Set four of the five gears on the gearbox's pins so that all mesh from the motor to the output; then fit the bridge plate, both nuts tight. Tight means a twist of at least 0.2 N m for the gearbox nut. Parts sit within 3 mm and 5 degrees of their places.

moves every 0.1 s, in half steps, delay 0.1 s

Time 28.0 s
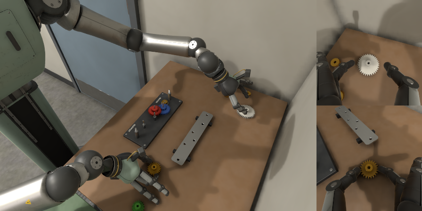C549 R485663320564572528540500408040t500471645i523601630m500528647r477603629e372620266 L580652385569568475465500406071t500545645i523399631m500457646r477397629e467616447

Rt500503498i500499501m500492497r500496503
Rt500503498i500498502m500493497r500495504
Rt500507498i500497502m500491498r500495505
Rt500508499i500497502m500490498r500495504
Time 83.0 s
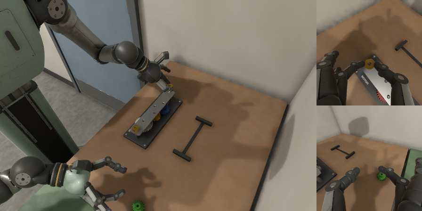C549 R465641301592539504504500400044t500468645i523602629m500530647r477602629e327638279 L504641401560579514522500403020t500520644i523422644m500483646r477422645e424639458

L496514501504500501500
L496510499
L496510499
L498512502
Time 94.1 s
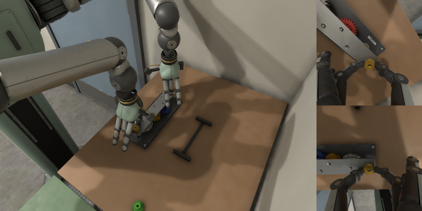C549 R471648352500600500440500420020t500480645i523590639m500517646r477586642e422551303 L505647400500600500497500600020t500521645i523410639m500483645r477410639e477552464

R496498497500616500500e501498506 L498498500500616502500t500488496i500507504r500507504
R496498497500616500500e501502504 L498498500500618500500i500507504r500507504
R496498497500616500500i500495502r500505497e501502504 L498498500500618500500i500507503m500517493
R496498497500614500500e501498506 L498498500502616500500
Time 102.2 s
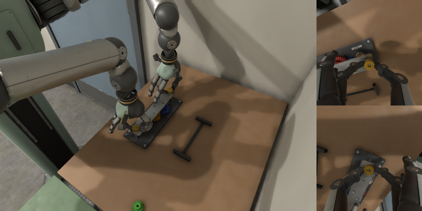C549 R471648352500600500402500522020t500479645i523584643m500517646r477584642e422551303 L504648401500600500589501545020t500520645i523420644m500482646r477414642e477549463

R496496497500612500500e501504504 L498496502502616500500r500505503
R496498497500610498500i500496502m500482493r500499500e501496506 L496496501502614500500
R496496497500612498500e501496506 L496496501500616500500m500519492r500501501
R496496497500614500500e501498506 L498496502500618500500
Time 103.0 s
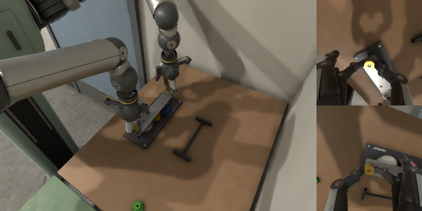C549 R472648352500600500533500595020t500480644i523578645m500518646r477579645e422551304 L505648401500600500529500404020t500520645i523422645m500482646r477416643e477547462

R496496497500614498500e500498502 L498494502500618500500r500500499
R496496497500612498500e501502504 L498494500500616500500t500488495m500518493r500503502
R498496500500612500500e501504504 L498496500500618500500r500505503
R498496498502604500500e502508502 L498496500500608500500r500505503
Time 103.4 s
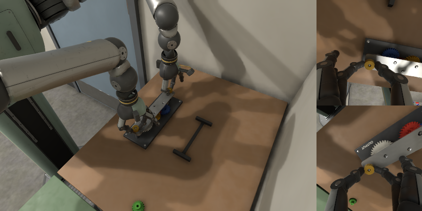C549 R472648352500600500592500538020t500480644i523578645m500518646r477578645e422551303 L505648401500600500445500417020t500521645i523422645m500483646r477415642e477546462

R498496498500566500500 L498494500502568500500r500502501
R498496498500522500500 L498494500502524500500
L498496502500504500500
R498496500500500498500
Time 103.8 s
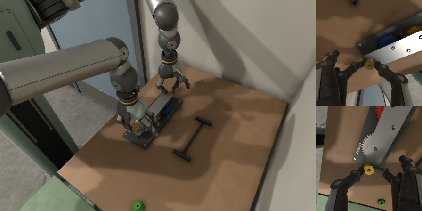C549 R472648352499600500599501489020t500480645i523578645m500517646r477578645e422552303 L505648401500600500410500456020t500521645i523422645m500483646r477418644e477545461

hold
hold
R498496500500494500500t500510497m500486495 L498494500500496500500t500490497m500513495r500501500
R498496500500488500500t500503499m500495498 L498494500500488500500t500497499m500505499
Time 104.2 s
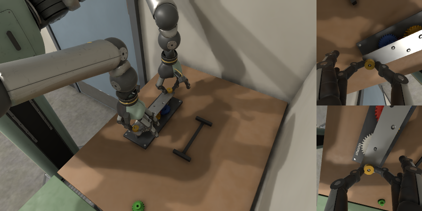C549 R472648352500600500599500488020t500480645i523578645m500517646r477578645e422552303 L505648401500600500410500456020t500521645i523422645m500483646r477418644e477545461

R498496500500474500500t500499500m500501500 L498494502500474500500t500501500m500499500r500499500
R496496499500456500500 L498494502500456498500r500499500
R496494499500428500500m500501500 L496494499500426498500m500499500
R496494499500404500500t500499500m500501500e498466516 L496494499500400498500t500500499m500499500
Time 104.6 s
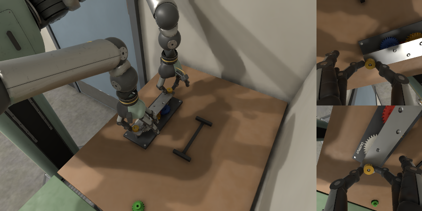C549 R472648352500600500600500508024t500478645i523578645m500519647r477578645e422551303 L505647401500600500420500439024t500523645i523422645m500482646r477417643e477546462

R496496501498392500500t500497500m500503500 L496494499500390500500t500502500m500497500
R496496501498390500500t500496500m500504500 L496496499498386500500t500504500m500496500e500506502
R496498501500390500500t500498500 L496498501500386498500t500503500m500497500
R496498499500390500500i500510495r500510495 L496498499500388498500t500501500i500489494m500497500r500491494
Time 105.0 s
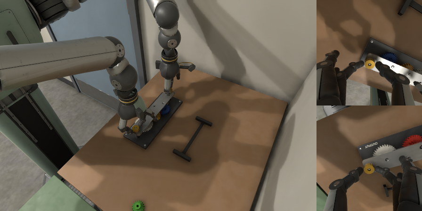C549 R472647352500600499566500575028t500476645i523578645m500521647r477578645e421544306 L505647401499600500487500401028t500524645i523422645m500479647r477418644e477548463

R496498497500390500500i500514492r500514492e500486514 L496498497500388498500i500484491r500489493
R496498499500392500500i500514492r500514492e501496508 L496498497500388498500i500483490r500488492
R496498499500392500500i500513491r500512492e501496508 L496498497500388498500i500485490m500499500r500488491
R496498499498392500500i500512491r500511492e501500506 L496498499500388500500i500490492r500490492
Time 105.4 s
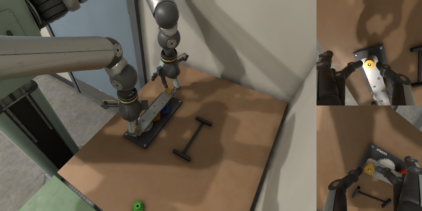C549 R471647352500600500490500599031t500475645i523589639m500523647r477590639e420539308 L504647401500600500566500425032t500526645i523409638m500477647r477408638e477549463

R496498499498390500500i500510492e501502504 L496498499500386500500i500493494r500492494
R496500499500392500500r500506495e501502504 L496498499500386498500
R496498499500390500500t500499500e501502504 L498498498500386498500r500498498
R496498499500390500500e502504502 L498498498500386498500
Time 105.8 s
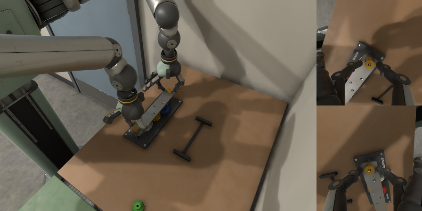C549 R471647352500600500421500561031t500475645i523601631m500523647r477600632e420539308 L504647401500600500600500500032t500526645i523399630m500476647r477398630e477551463

R496498499498392500500i500501499e502506502 L498496500500388498500i500499499
R496498497498392500500r500501499e502504502 L498496500500388498500r500499499
R496498499500392500500e502502502 L496498499498388498500
R498498500500392500500e502504502 L496498497498388498500
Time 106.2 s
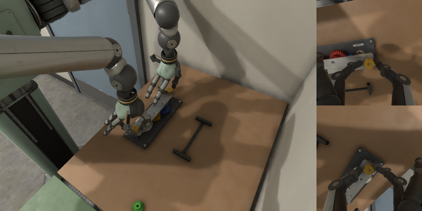C549 R471647352500600500402500482032t500474645i523602629m500523647r477602630e420539308 L505647401500600500565500576032t500526645i523398629m500476647r477398629e478552463

R498498498500390500500e502506502 L498498500500386500500
R498498498500390500500r500502498e501502504 L498498500500386500500
R498498498500392500500e501500504 L498498498500388498500
R498498500500390500500e502504502 L498498500500388498500
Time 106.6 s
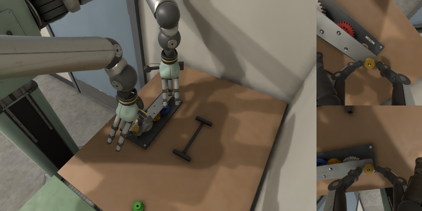C549 R471647351500600500446500416032t500474645i523602629m500523647r477601631e420539308 L505647400500600500486500599032t500526645i523398629m500476647r477398629e478553464

R498498500498392500500e502506502 L498498500500388498500
R498498500498390498500e501500506 L498498502500386498500
R498500502500390500500 L498500500498386498500
R496502501500398500500 L498502500498394498500
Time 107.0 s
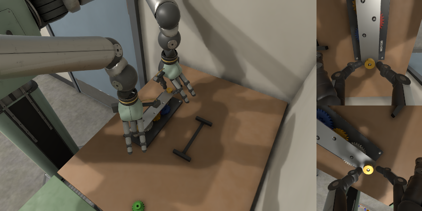C549 R472647351500600500525500403032t500474645i523602629m500523647r477601631e420539308 L505647401500600501416500555032t500526645i523398629m500476647r477398629e478554464

R496502499500426500500 L496502501500424500500
R498500498500460500500 L496500499500458500500
R498500498500484500500 L496498499500484500500e500492498
hold
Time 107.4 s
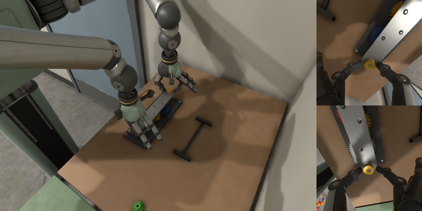C549 R472648352500600500572500431032t500474645i523602629m500523647r477601631e419535312 L505647401500600500400500500032t500526645i523398629m500476647r477398629e478556464

hold
hold
hold
hold
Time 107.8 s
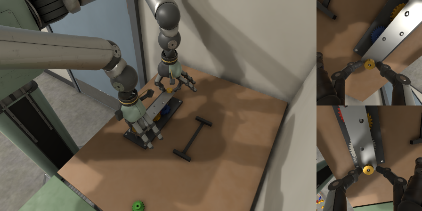C549 R472648352500600500573500432032t500474645i523602629m500523647r477601631e419535312 L505647401500600500400500499032t500526645i523398629m500476647r477398629e477555464

hold
L498498500
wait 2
Rt500502500m500498500r500502498 Lt500498500m500502500
R496498499500502500500t500506500m500495500 L498498500500502500500t500495500m500505500
R496498499500504500500 L498498500500504498500t500495500
R498498502500508500500t500506500m500495500r500502498 L498498500500508498500t500495500m500505500
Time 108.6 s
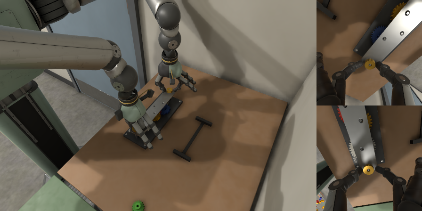C549 R471648352500600500573500431027t500477645i523602629m500521647r477601631e419535312 L505647401500600500400500500027t500524645i523398629m500479647r477398629e478555464

R498498500500516498500t500502499m500497499 L498496500500516500500t500498499m500502499
R498498500500530498500t500505498i500497502m500492497r500500499 L498498500500528500500t500495498i500502502m500507497r500503503
R498498498500562500500t500510496i500495504m500485494r500497502 L498498498500564500500t500490496i500504504m500514494r500506505
R498498500502594500500t500513495i500494505m500482492r500494504 L498498498500598500500t500487495i500506505m500517493
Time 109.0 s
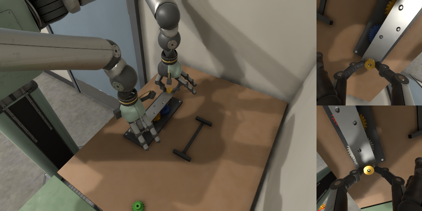C549 R471648352500600500559500419022t500479645i523601630m500518646r477599632e419536311 L505647401500600500402500518022t500522645i523398629m500482646r477398630e477555464

R496498499502610500500i500494505m500483493r500494504 L498496500500614502500i500506505r500506505
R496498499500610500500t500513495i500494505m500482493r500496503 L496496499502614502500t500487496i500506505r500506505e503488496
R496498499500612500500i500493505r500499501 L496496499502616500500i500506505m500516494r500507505
R496498499500612500500i500493504 L496496499500616500500i500507505r500507505
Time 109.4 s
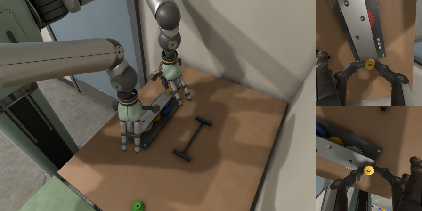C549 R471648352500600500482500402020t500479645i523594636m500517646r477588641e421543307 L505647401500600500449500586020t500521644i523404635m500483645r477405636e478554464

R496498499500612500500i500493504r500501499 L496496499500614500500i500507505r500507504
R496498499500612500500i500493504 L498496500500616500500i500506504r500507504e501490496
R496498499500612500500i500494503e502516498 L498496500502618502500i500506503r500506504
R496498499500614498500i500494503r500497501e501502504 L498496502502618500500t500489496i500504502r500507504
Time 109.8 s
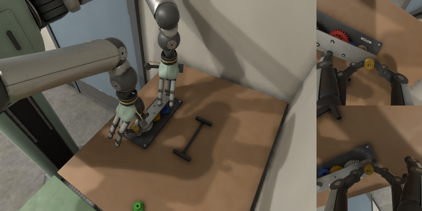C549 R471648352500600500414500448020t500479644i523586641m500517646r477589640e422550303 L505647400500600499532500595020t500520644i523412640m500482646r477414641e477553464

R496498499500614498500i500495503r500496502e501502504 L498496502500616500500
R496496499502612500500r500495503e501502504 L498496502500614500500i500504502m500518493r500502501
R498498500502612500500i500496502r500494503e501504504 L498496502502616500500i500505502r500501500
R498498500500610500500e501504504 L498496502502616500500
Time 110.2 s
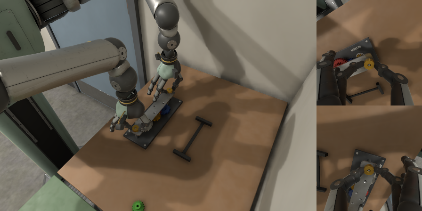C549 R471648352500600500405500530020t500479644i523581644m500517646r477585642e422551303 L505647401500600499593500536020t500520644i523417643m500482646r477419644e477551464

R498498500500614500500e501504504 L498496502502618500500i500504502r500501500
R498498500500612500500i500499501r500497501e501498506 L498496502502614500500i500503501r500502501
R498498500500612500500e501498506 L498496502500616500500
R496498499500610500500e500502500 L499496504500614500500
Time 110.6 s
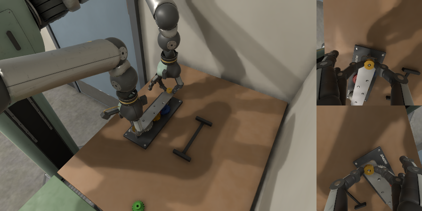C549 R471648352500600500459500591020t500480644i523578645m500517646r477579644e422551304 L504648401500600500587500452020t500520644i523422645m500482646r477420644e477550463

R496498499500614498500e500502500 L499496504500618500500
R498498498500612498500e501498506 L500496502502616500500
R498498498502612500500e501502504 L500496502502616500500
R498498500502612500500e501502504 L500496502500616500500
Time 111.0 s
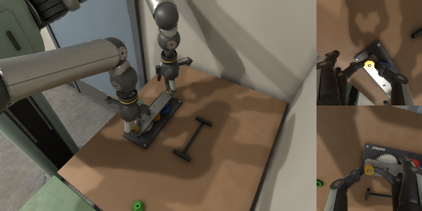C549 R472648352500600500541500591020t500480644i523578645m500517646r477579645e422551304 L504648401500600500519500402020t500521645i523423645m500483646r477421645e477548463

R498498498500612500500e501504504 L502496502500616500500
R498498500500614500500e502508502 L502496500500616500500
R496498499502612500500e500506498 L500496500502614500500
R496498497500604498500e500506498 L500496500502608500500m500515494r500501500
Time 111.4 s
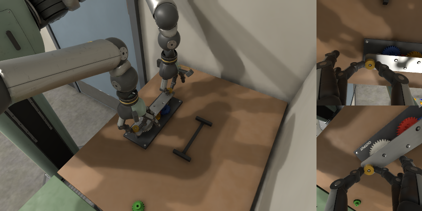C549 R472648352500600500596500529020t500480644i523578645m500517646r477579645e422552304 L505648401500600500437500423020t500522645i523423645m500484646r477421645e477546462

R498498498500564500500 L500496500500568500500
R498498500500522500500 L500496500500524500500
R498498500500504500500
hold
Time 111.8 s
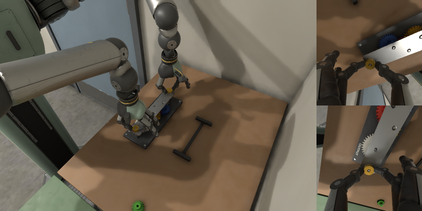C549 R472648352500600500599500490020t500480644i523578645m500517646r477579645e422553303 L505648401500600500411500455020t500522645i523423645m500484646r477422645e477545462

Rt500509497m500486495r500499500 Lt500490497m500511496
R498498500500496500500t500503499m500495499r500499500 L498496500500494500500t500497499m500504499
R498498500500490500500t500499500m500501500r500501500 L498496500500488500500t500501500m500499500
R496496499500474500500r500501500 L498494500500474500500
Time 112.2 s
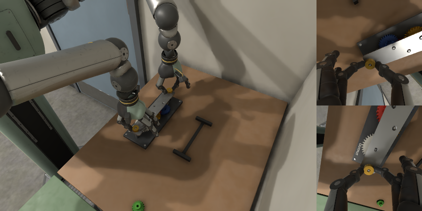C549 R472648352500600500600500492021t500479645i523578645m500518646r477577645e422553303 L505648401500600500412500453022t500522645i523423645m500483646r477422645e477545461

R496496499500456500500m500501500e499480508 L498494500500456498500t500501500m500499500
R496496499500428500500t500499500m500501500 L498494500500426498500
R498494502500404500500t500497500m500503500 L496494501500400498500t500502500i500498499m500497500r500498499
R496494501500394500500 L496496501498390498500t500503500m500496500
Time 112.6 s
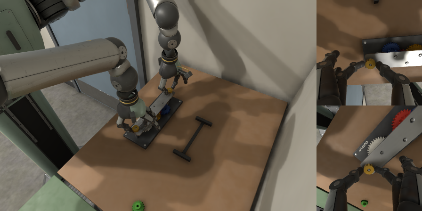C549 R472648352500600500594500534025t500477645i523578645m500520646r477579645e422549304 L505647401500600500440500420025t500525645i523423645m500482646r477422645e477546462

R496496499500392498500e495468518 L496498499498390498500t500503499m500497500e502504500
R496498499500390498500i500508496m500502500r500508496 L494498499500386500500t500501499i500491496m500497500r500492496
R496498499498394500500i500514492m500502500r500514492 L496496497500388500500t500499499i500487493m500497500r500487493
R496498499498392500500i500516491r500518489e500486516 L496498499500386498500t500499500i500483490r500486492
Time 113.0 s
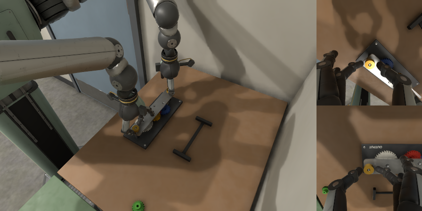C549 R472648352500600500540500592030t500475645i523581644m500522646r477582643e421542307 L505647401500600500520500402031t500527645i523417643m500478646r477418643e477548463

R496498499500392500500i500515490r500514490e501500504 L496498499500388498500i500485490r500487491
R496500499500392500500i500512491r500511492e502506500 L496498499498388498500i500489492r500488491
R496500499500390500500i500508493r500507494e501500506 L496498497500388498500i500493494r500491493
R496498499498390500500e501498508 L496498497500386498500
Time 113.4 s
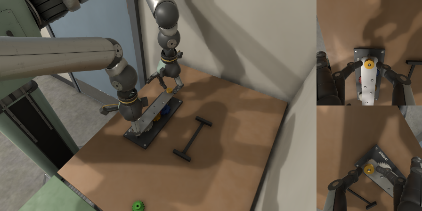C549 R471648352500600500460500592031t500475645i523598633m500524646r477600632e420540308 L505647401500600500587500450032t500526645i523401632m500476646r477402633e477550463

R496496499498392500500e501502504 L496498499500386500500r500497498
R496498499500390500500i500502499r500502498e502504502 L498498500498386500500
R496498497500392500500r500502498e502504502 L498498498498390498500i500499499
R496498497500392500500e502504502 L498498500500388498500
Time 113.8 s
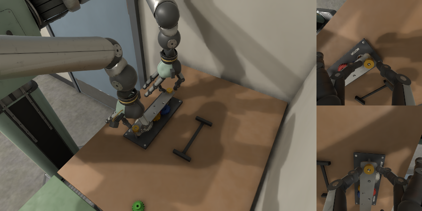C549 R471648352500600500406500533031t500475645i523602629m500524646r477598633e420539308 L505647401500600500595500533032t500526645i523398629m500476646r477398629e477551464

R496498499500392500500e502504502 L498496498500388498500r500499499
R496498499498392500500r500505496e501502504 L498498500500386498500
R498498500498392500500e501504504 L496498499500386500500
R498498500500392500500e502504502 L498498500498388500500
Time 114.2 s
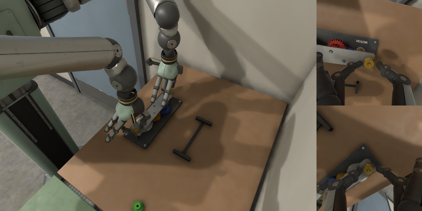C549 R471647352500600500411500454031t500475645i523603629m500524646r477598633e420539308 L505647401500600500538500593032t500526645i523398629m500476646r477398630e477552464

R498500500500390500500e500502500 L498498500498388498500
R498498498500392500500r500502498e500500502 L498498498500388498500
R498498498500392500500e501502504 L498498500500386498500
R498498500500392500500e501502504 L498498500500388498500
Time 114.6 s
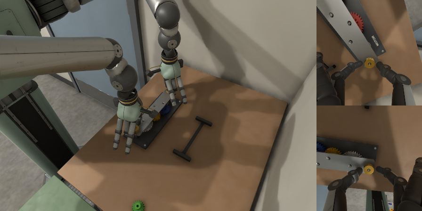C549 R471648352500600500473500404031t500475645i523603629m500524646r477601631e420539308 L505647401500600500455500589032t500526645i523398629m500476646r477398630e478553464

R498500500500392498500r500502498e501500506 L496498499500388500500
R498500500498392498500r500503497e501502506 L496500501498388500500
R496502499498396500500 L498502502498394498500
R496502499500426500500 L498500500500424498500
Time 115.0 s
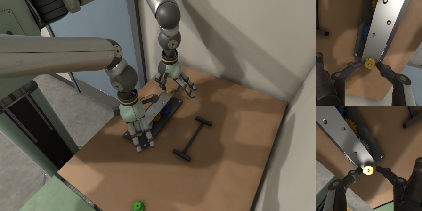C549 R472648352500600500552500415031t500475645i523603629m500524646r477601631e420539309 L505647401500600500403500526032t500526645i523398629m500476646r477398630e477555464

R498500500500462500500 L496500499500460500500
R498498498500484500500 L496498497500484500500
hold
R496498499
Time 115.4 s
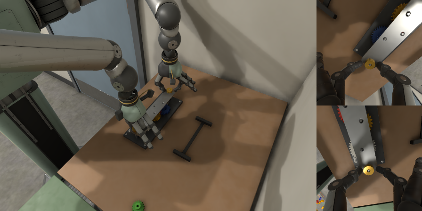C549 R472648352500600500573500432031t500475645i523603629m500524646r477601631e420537311 L505647401500600500400500498032t500526645i523398629m500476646r477398630e478556464

hold
Rt500501500m500499500r500502498 Lt500499500m500501500r500499499
R498498500500502500500t500505500m500495500 Lt500496500m500504500
R498498498500504500500 L498498500500502500500
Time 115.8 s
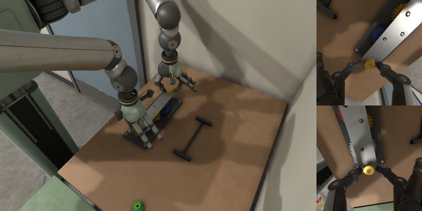C549 R472648352500600500573500432031t500475645i523603629m500523646r477600631e420537311 L505647401500600500400500498032t500526645i523398629m500477646r477399630e478556464

R498498498500504500500m500495500 L498498500500506500500t500496500m500504500
R496498497500508500500t500501500m500499500 L496498499500508498500t500501500m500504500
R496498497500516500500t500504498i500498502m500495498r500502498 L496498499500516498500t500499500m500501500
R498498500500528498500t500509497i500495504m500488495r500499501 L498498500500530500500t500495499i500502502m500506498r500500499e500490498
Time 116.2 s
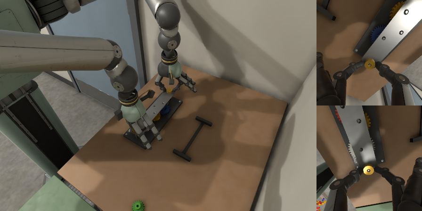C549 R471648352500600500569500428024t500477645i523603629m500519647r477600632e420537311 L505647401500600500400500503025t500523645i523398629m500481646r477399631e478556464

R498498500500562498500t500513496i500494505m500482493r500496504 L498498498500564502500t500490497i500504504m500513495r500503502
R496498497502596500500t500512496i500494505m500484494r500494505 L496496497500596500500t500487496i500506505m500517493r500506505
R498498498502610500500t500513496i500494505m500483494r500493505 L496498499500612500500i500506505r500506505
R498498500500612500500i500494505m500484494r500493505 L496498499502614500500t500487496i500506505m500517494r500504503e503492494
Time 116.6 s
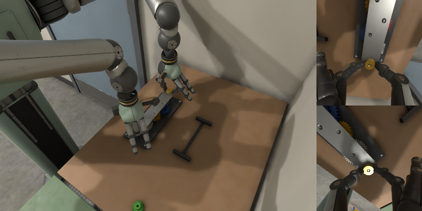C549 R471648352500600501522501403020t500479645i523597634m500516645r477595636e420541307 L505647401500600500417501555021t500521645i523402633m500483645r477406636e477555464

R496498499500612500500i500493505 L498496500502616500500i500506505r500504503
R496498497500614500500r500495503 L498496500502618502500i500507505
R498498498500614500500 L498498500500618502500i500507505m500518493
R498498498500612500500i500497502r500496502e502518498 L498496500500616500500e501490496
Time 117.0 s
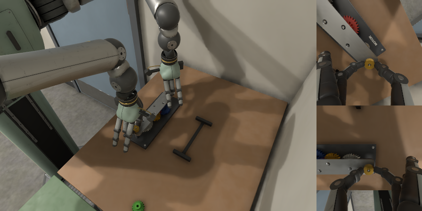C549 R471648352500600500442500419020t500479645i523589640m500517646r477588640e421549304 L505647401500600500489500599020t500520645i523409638m500483646r477410639e478554464

R498498498500612500500i500497502r500496502e501502504 L496496499502616500500i500504503r500501501
R498498498500614500500i500497502r500495502e501502504 L496496499502618500500
R498498498500614500500r500495502e501502504 L498498502500616500500i500501500
R498496498500612500500r500495502e501498506 L498496502500614500500
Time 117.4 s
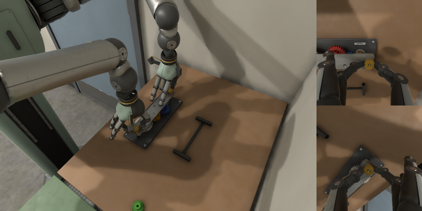C549 R471649352499600500400500491020t500479645i523587642m500517646r477583643e422551303 L504647400500600500570500571020t500520645i523413641m500482646r477411640e478552463

R498498498500610500500r500496502e501498506 L498496502502614500500
R498498498500614500500e501498506 L498498502502618500500
R496496497500614500500e501502504 L498496502502618500500
R496498497500614500500e501502504 L498496502502616500500
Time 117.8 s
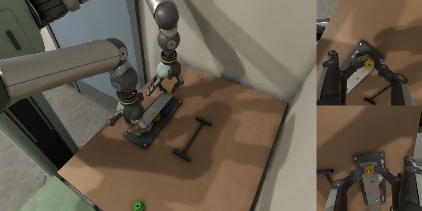C549 R471648352499600500427499568020t500480645i523586642m500518646r477579645e422551304 L504648401500600500600500493020t500520645i523417644m500482646r477411640e477550463

R498498498500614500500e501504504 L498496502502616500500
R496496497500612500500e501502504 L498496502500616500500
R496496497500612498500e501500504 L500496502500618500500
R498498498500612500500e501498506 L500496502500616500500
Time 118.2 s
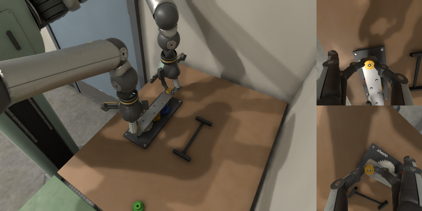C549 R472648352500600500504500600020t500480645i523586642m500518646r477578645e422551303 L504648401500600500558500418020t500520645i523417644m500482646r477411640e477549463

R498498498500612500500e501504504 L500496502502614500500
R498496500500612500500e501504504 L500496502502616500500
R498496498500612500500e500498502 L500496500502616500500
R498498498500610500500e500496502 L500496500500614500500
